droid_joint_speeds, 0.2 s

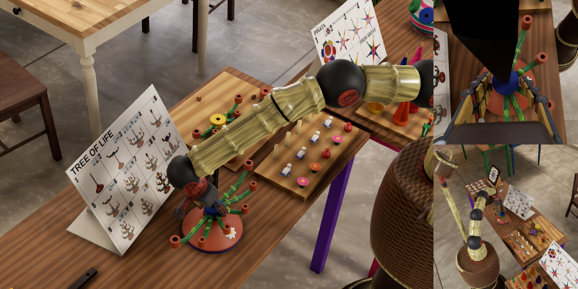R joints -57 50 21 56 -20 75 146, 461 509 111, 8 -47 -88, -98 -17 0, 59. Torso joints 272. Base. Camera -285 1311 1387, 49 -53 -69, -71 -71 4

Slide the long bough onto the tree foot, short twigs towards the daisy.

[0.00, 0.01, 0.00, -0.01, 0.00, 0.00, 0.00, 0.50, 0.000, 0.000, 0.000, 0.00]
